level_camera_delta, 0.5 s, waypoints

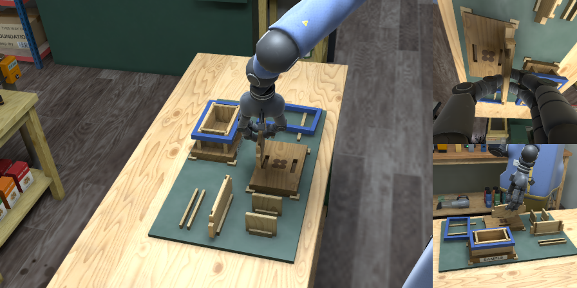R 65 836 1085, 0 94 35, -99 -5 15, 6, tips 0 -13 176, 15 14 178, -15 15 177. Base. Camera 993, -4 62 78, 100 7 0

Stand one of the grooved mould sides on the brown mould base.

R510532506500516499494t500525487i500480491m500479491 B500500500
